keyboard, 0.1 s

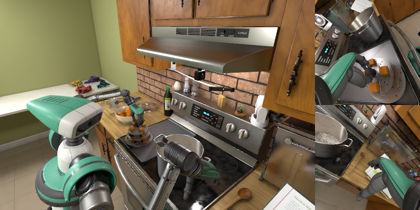R 123 499 428, 0 100 0, 82 0 57, 96, tips 15 -12 123, 21 106 124, 4 106 125, -13 107 122, -28 104 102. L -159 637 1087, 0 100 1, -80 -1 60, 23, tips 15 -29 124, 23 -66 125, 6 -66 124, -10 -43 55, -22 -42 51. Base. Camera 784, -1 42 91, 100 3 0

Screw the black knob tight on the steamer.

L> e12 x15 thumb 0 1 1
